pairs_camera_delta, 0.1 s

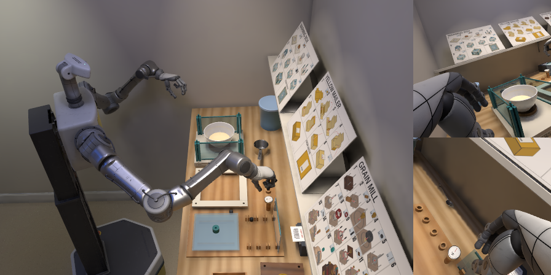R 243 212 1669, 11 75 65, 93 -31 20, 18, tips 16 34 134, 26 68 135, 7 68 135, -11 44 71. L -157 -245 2220, 42 89 18, -87 33 38, 40, tips 14 -23 134, 26 -79 135, 7 -79 135, -11 -43 71. Base. Camera 1432, -6 -78 -63

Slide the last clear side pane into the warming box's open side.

R: position x=+25 y=+34 z=-30 rotation rx=+0.0 ry=+6.7 rz=+5.2 thumb thumb_x=+0 thumb_y=+0 thumb_z=+0 index index_x=+0 index_y=+0 index_z=+0 middle middle_x=+0 middle_y=+0 middle_z=+0 ring ring_x=+0 ring_y=+0 ring_z=+0 | L: position x=+0 y=+0 z=+0 rotation rx=-0.1 ry=+0.0 rz=+0.0 grip=+1 thumb thumb_x=+0 thumb_y=-1 thumb_z=+0 middle middle_x=+0 middle_y=+0 middle_z=+0 ring ring_x=+0 ring_y=+0 ring_z=+0
